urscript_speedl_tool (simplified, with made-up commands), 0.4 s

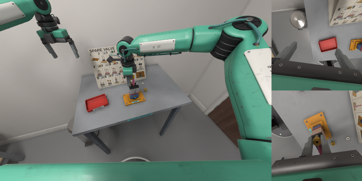R -41 364 419, 0 100 0, -6 0 100, 22. L -384 227 483, 0 100 0, 100 0 1, 110. Camera 528, 0 72 69, 100 0 0

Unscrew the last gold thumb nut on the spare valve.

right: speedl(in_tool([-0.004, -0.010, -0.001, 0.00, 0.00, -2.22]), a=5)
right: rq_move(216)
left: speedl(in_tool([0.000, 0.000, 0.000, 0.00, 0.00, 0.00]), a=5)
left: rq_move(0)
